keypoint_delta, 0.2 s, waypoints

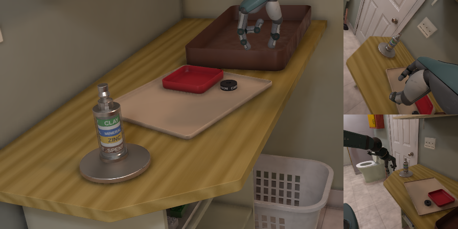R 157 350 1086, 0 100 0, -100 0 5, 22, tips 15 21 125, 15 72 125, 6 43 74. Base. Camera 565, -4 42 91, 100 10 0

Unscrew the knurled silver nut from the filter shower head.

R498501499500500500501500501t500500499i499500500m500500500 B534501546
